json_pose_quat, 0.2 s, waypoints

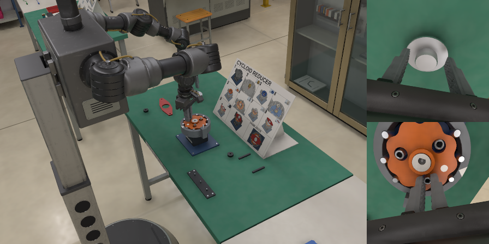R 440 32 124, 0 0 -100, -86 -51 0, 11. L 620 346 58, 3 -16 -99, 98 20 0, 57. Base. Camera -125 -1241 1116, 31 75 -59, 89 -45 -9
{"right": {"position": [0.440, 0.032, 0.124], "rotation": [0.001, -0.868, 0.497, -0.002], "gripper": 0.011}, "left": {"position": [0.620, 0.346, 0.058], "rotation": [0.063, 0.629, 0.773, -0.053], "gripper": 0.057}, "base": [0.000, 0.000, 0.000]}

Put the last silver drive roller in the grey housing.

{"right": {"position": [0.441, 0.033, 0.124], "gripper": 0.000}, "left": {"position": [0.623, 0.329, 0.048], "rotation": [0.005, 0.633, 0.774, -0.006]}}
